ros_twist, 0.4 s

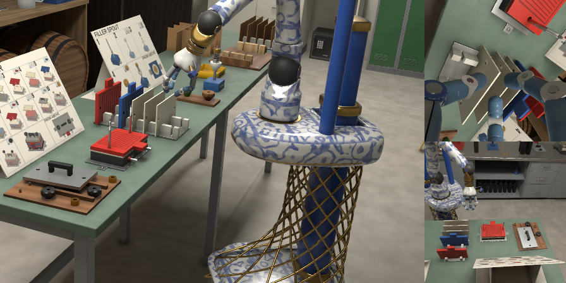R 459 89 1040, 36 -22 -90, 79 -44 43, 24, tips 0 -20 146, 17 10 147, -17 10 146. Base. Camera 775 1931 1635, -23 -90 -38, -97 21 8

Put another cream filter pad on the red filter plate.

twist: {linear: {x: 0.027, y: -0.144, z: -0.034}, angular: {x: 0.36, y: 0.58, z: -0.05}}
gripper: {position: 0.023}
thumb: {thumb_x: 0.000, thumb_y: 0.000, thumb_z: 0.000}
index: {index_x: 0.000, index_y: 0.000, index_z: 0.000}
middle: {middle_x: 0.000, middle_y: 0.000, middle_z: 0.000}
cmd_vel: {linear: {x: 0.000, y: 0.000}, angular: {z: 0.000}}
